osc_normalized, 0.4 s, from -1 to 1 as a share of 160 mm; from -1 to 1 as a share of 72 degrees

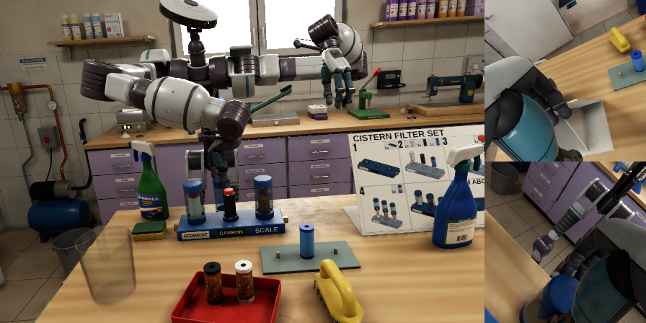R 556 88 122, -1 0 -100, -94 -33 1, 57, tips 22 19 154, 30 96 155, 6 97 154. L 506 475 352, 1 0 -100, -96 -26 0, 46, tips 21 -25 153, 30 -91 155, 5 -92 154. Base. Camera 1613 166 522, -95 0 -31, 2 100 -7

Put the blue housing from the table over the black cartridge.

[0.000, 0.000, 0.000, 0.000, 0.000, 0.000, 0.13, 0.001, -0.009, 0.000, 0.000, 0.003, -0.006, 0.000, -0.030, 0.003, 0.000, 0.000, 0.000, 0.000, 0.000, 0.000, 0.22, 0.000, 0.000, 0.000, 0.000, 0.000, 0.000, 0.000, 0.000, 0.000, 0.000, 0.000, 0.000]
